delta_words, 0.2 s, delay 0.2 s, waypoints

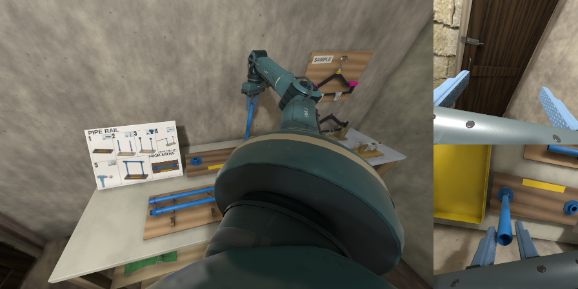R 169 281 687, 0 100 0, -81 0 -59, 29. L -582 53 -294, -94 7 33, 32 -11 94, 110. Base. Head -60 37. Camera 1440, 0 60 80, 100 0 0

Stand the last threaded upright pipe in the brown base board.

R left 2 up 34 near 3 tipaway 1 ccw 9 tipleft 1 open 15 L left 1 E501500
